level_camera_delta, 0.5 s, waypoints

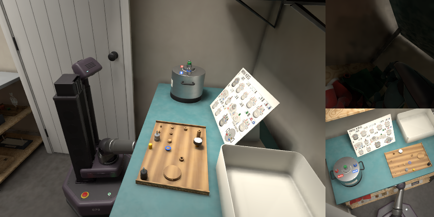R 242 856 1205, 39 91 16, 83 -42 36, 23, tips 17 21 107, 16 73 107, 6 43 74, -10 40 66, -21 39 60. Base. Camera 1394, 2 51 86, 100 -4 0

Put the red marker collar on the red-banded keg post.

R522506570498494506501t500500500i500500500m500500499r500500501l500500500 B500500500
